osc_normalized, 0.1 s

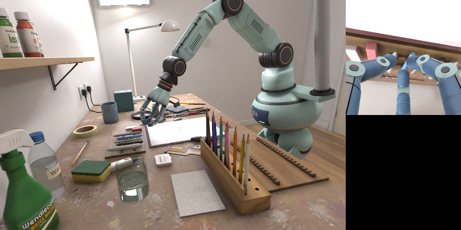R 644 144 66, 52 10 -85, 21 95 24, 15, tips 0 -19 147, 12 7 147, -12 7 147. Base. Camera 669 903 328, -16 -94 -30, -98 19 -7

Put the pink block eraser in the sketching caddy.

[0.062, -0.062, -0.008, -0.107, 0.007, 0.088, 0.79, 0.000, 0.000, 0.000, 0.000, 0.000, 0.000, 0.000, 0.000, 0.000, 0.000, 0.000, 0.000]
